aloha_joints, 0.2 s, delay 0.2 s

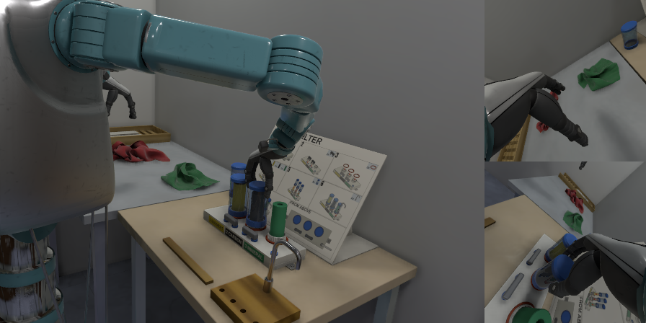R joints 84 67 -106 92 118 -39 -58, 455 -320 140, 0 -1 -100, 46 89 -1, 63, tips 15 8 124, 22 86 125, 4 85 125. L joints 74 61 -77 126 46 -76 68, 459 237 246, 0 0 -100, -100 0 0, 96, tips 15 12 123, 21 -106 124, 4 -106 125. Torso joints 390. Base. Camera -364 -775 480, 81 51 -28, 55 -83 7
[1.294, 1.064, -1.347, 2.207, 0.798, -1.333, 1.184, 1.00, 0.015, 0.012, 0.123, 0.021, -0.106, 0.124, 0.004, -0.106, 0.125, 1.467, 1.168, -1.854, 1.608, 2.068, -0.679, -1.007, 0.65, 0.015, 0.008, 0.124, 0.022, 0.086, 0.125, 0.004, 0.085, 0.125, 0.390, 0.000, 0.000, 0.000]

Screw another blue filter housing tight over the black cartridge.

[1.293, 1.064, -1.348, 2.206, 0.796, -1.331, 1.184, 1.00, 0.015, 0.012, 0.123, 0.021, -0.106, 0.124, 0.004, -0.106, 0.125, 1.393, 0.886, -1.702, 1.159, 2.210, -1.352, -1.881, 0.65, 0.015, 0.007, 0.124, 0.022, 0.086, 0.125, 0.004, 0.085, 0.125, 0.390, 0.000, 0.000, 0.000]
